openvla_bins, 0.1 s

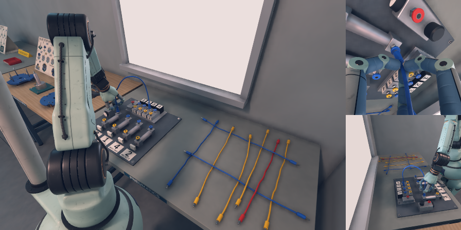R -323 -56 1066, 19 54 82, 43 -80 43, 6, tips 0 -14 132, 8 5 132, -8 5 133. Base. Camera 693, -1 -80 -60

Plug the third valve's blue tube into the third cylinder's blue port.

128 129 128 128 128 128 0 128 128 128 127 127 128 129 127 128 128 128 128
